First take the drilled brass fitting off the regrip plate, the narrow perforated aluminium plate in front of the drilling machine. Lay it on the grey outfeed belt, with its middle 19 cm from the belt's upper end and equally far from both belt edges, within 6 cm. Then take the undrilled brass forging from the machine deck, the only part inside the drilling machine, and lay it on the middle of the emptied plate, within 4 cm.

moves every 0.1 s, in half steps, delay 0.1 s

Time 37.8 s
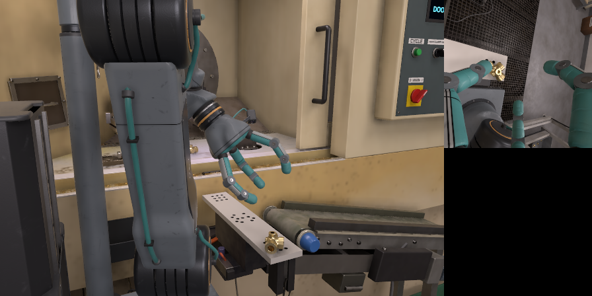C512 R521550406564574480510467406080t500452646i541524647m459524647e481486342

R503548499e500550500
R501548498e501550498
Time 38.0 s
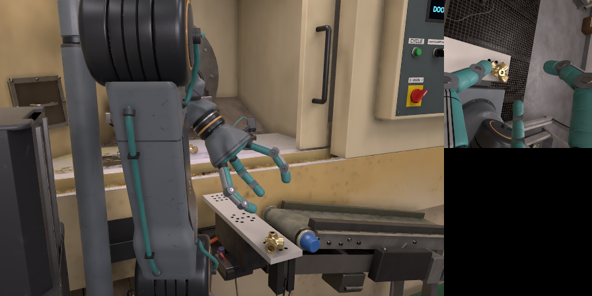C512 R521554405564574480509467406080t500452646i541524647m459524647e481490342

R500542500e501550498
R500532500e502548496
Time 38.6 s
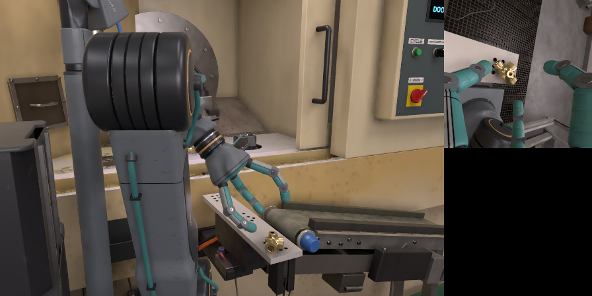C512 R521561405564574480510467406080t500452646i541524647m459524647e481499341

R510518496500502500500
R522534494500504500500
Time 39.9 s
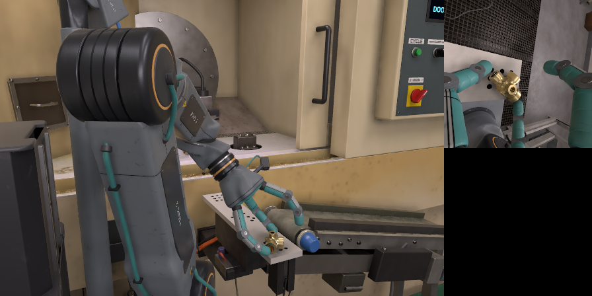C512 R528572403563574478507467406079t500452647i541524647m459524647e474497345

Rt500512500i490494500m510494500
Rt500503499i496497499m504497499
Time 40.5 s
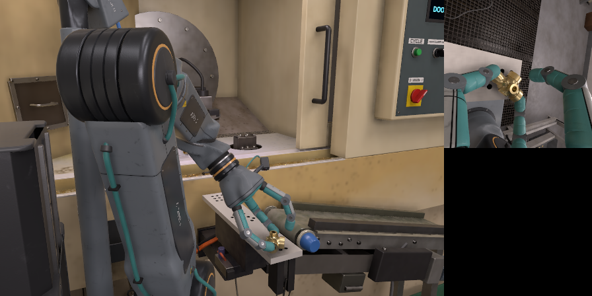C512 R528572403563574478507467406038t500465646i511506638m476524645e474497345

Rt500531488i492496498m524467483
Rt500529489i495498500m520467485
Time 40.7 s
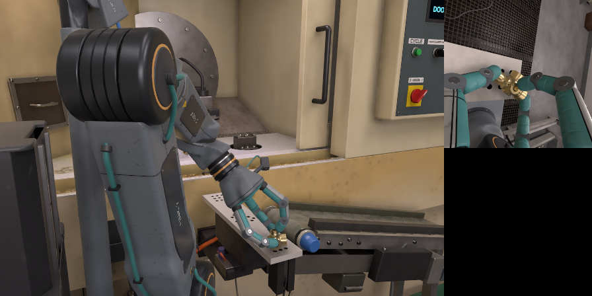C512 R528572403563574478507467406034t500465645i507504635m479525644e474497345

R502488501t500527490i496499500m517467487
R502472501t500525492i499500501m515468488
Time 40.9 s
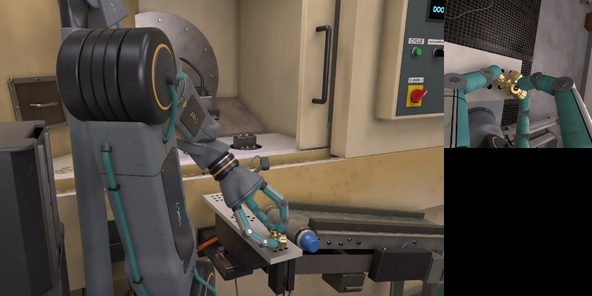C512 R528572403563574478507467406035t500465646i507504637m477524645e474497345

R503452503t500522493i502502502m513469489
R506438507t500521494i505503503m512471491
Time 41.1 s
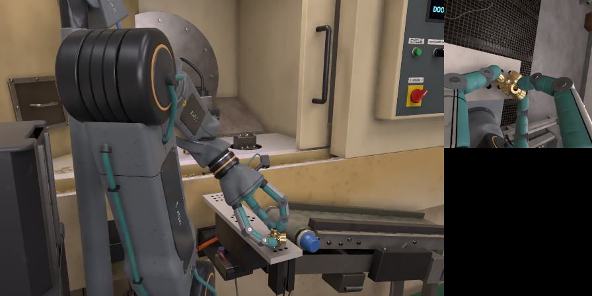C512 R528569403563574478507467406035t500464646i506504637m475523646e474498343

R509436515t500519494i506504503m510473492
R516442524t500518495i504502502m510476493
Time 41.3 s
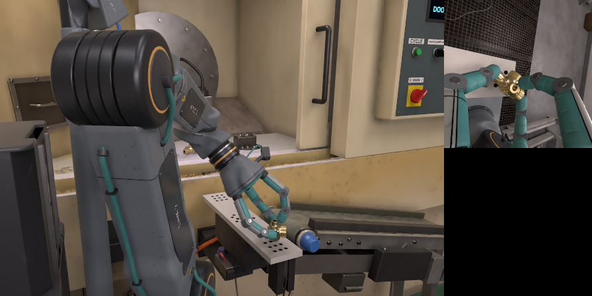C512 R528564404563575478507467406039t500463647i509506639m472521647e473498343

R516456524i503501501m512478493
R513474516t500519494i500499500m516478491
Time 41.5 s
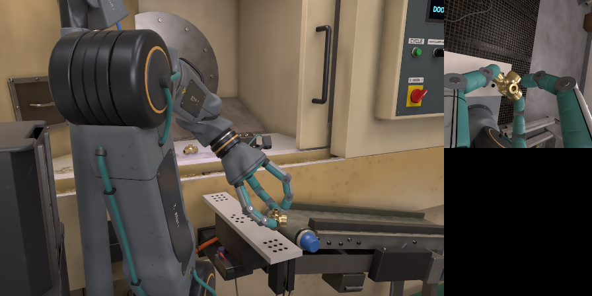C512 R530559406563575478507467406042t500463647i512507640m468519647e472497345

Rt500521494i498498499m519478490
Rt500521493i497498498m520477489
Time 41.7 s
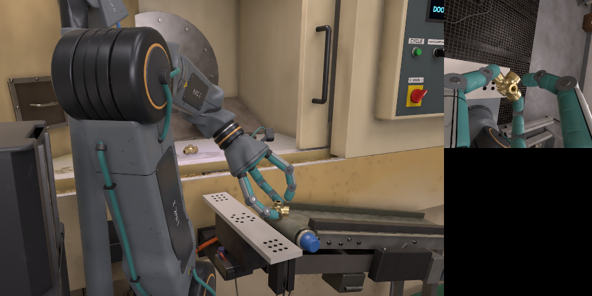C512 R531557407563574478507467406042t500463647i512507640m468519647e472497346

hold
Rt500520494i499500500m519478490
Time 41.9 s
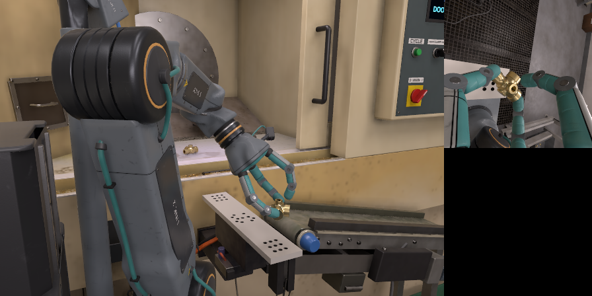C512 R531557408563574478507467406040t500464647i510506639m468519647e472497346

R505502515500496500500i501501501m518478490
R515504541501490503500
R527508570502482505500
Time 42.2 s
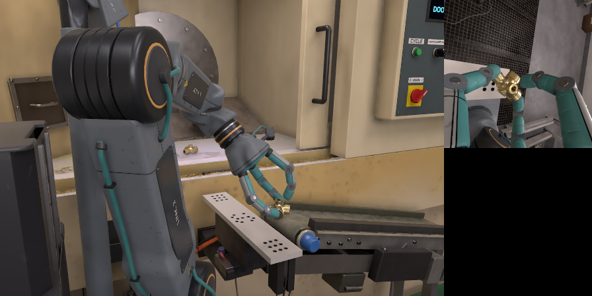C512 R531557409564574479508467406041t500464647i510506640m468519647e473496348

R539512594504474506500t500519494i501501500m517479491
R544516607504468506500
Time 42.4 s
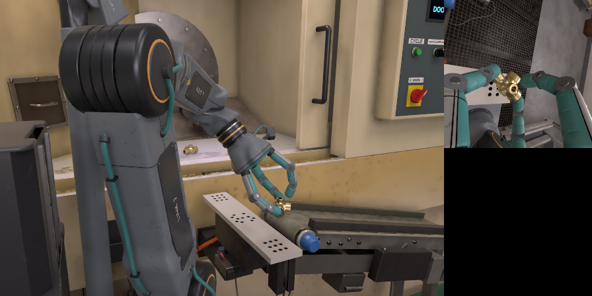C512 R534558416563576483514467407041t500464647i511506640m468519647e473494354

R546516612504466506500
R548516613504466506500i500499500m518478490
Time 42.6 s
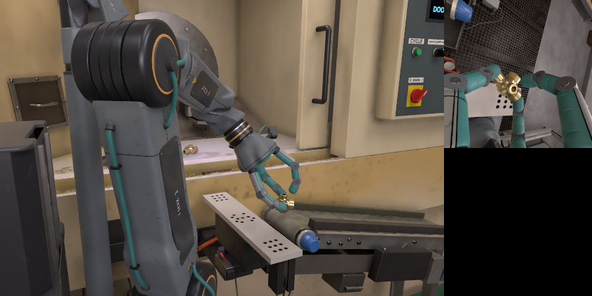C512 R538560426563577490523468408042t500464647i511507640m468519647e474492361

R550518614504466506500t500520494i499499500m520478490
R554520616504466506500
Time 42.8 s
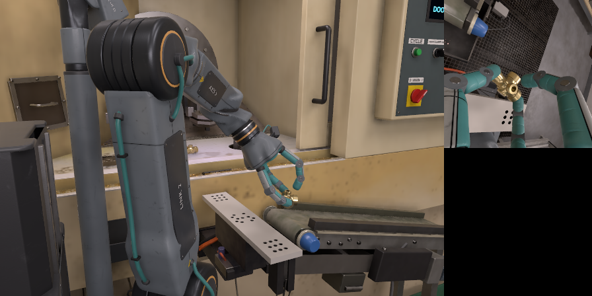C512 R542561436562578496533470411042t500464647i511507640m468519647e477491369

R554520614504466506500m520477490
R557520613503466508500m519478490
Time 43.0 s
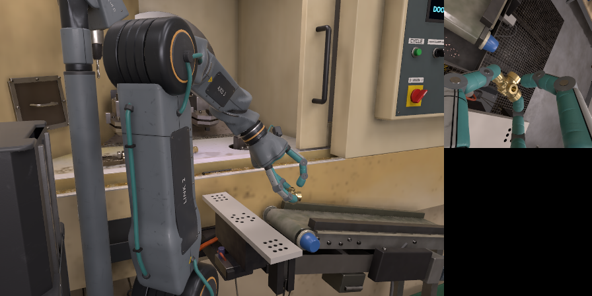C512 R547563446561579503542471414041t500464647i511506640m468519647e480491377

R559522609503466508500t500519494i501500500m518478490
R564526607503466508500
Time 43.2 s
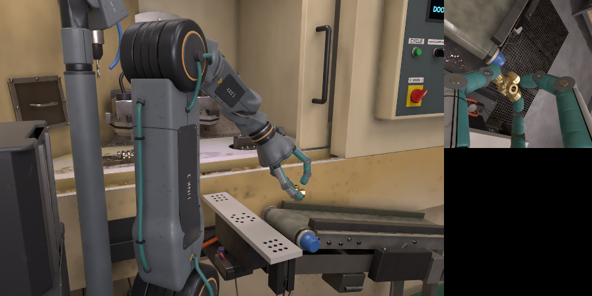C512 R552565456558581509551473419041t500464647i510506640m468519647e483491385

R565528605503466508500t500518495i502501501m517479492
R568530602501466507500m517479491
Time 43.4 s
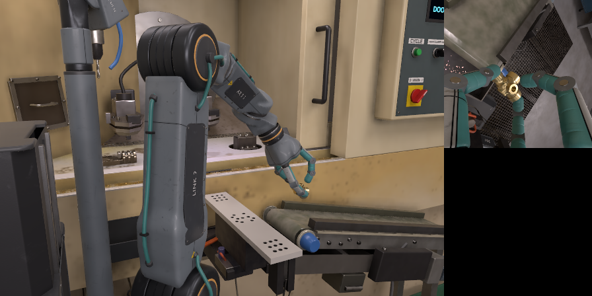C512 R557568466554582515560474424041t500464647i511506640m468519647e488492393

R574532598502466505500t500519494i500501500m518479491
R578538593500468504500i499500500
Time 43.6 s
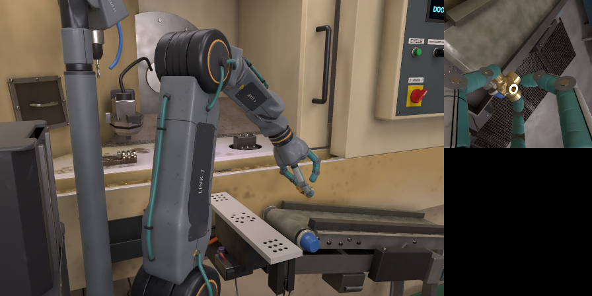C512 R563571475551584521568476431042t500464647i512507640m468519647e494493401

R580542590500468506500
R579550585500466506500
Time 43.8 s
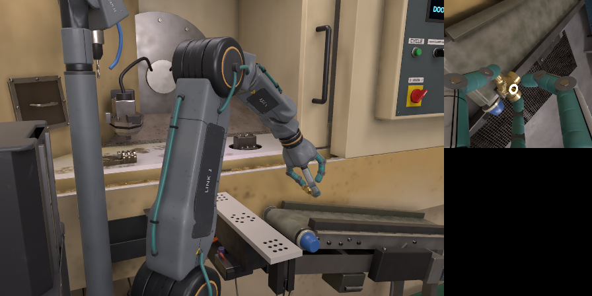C512 R570575483547585525575477438028t500474644i511507640m475509644e500496408

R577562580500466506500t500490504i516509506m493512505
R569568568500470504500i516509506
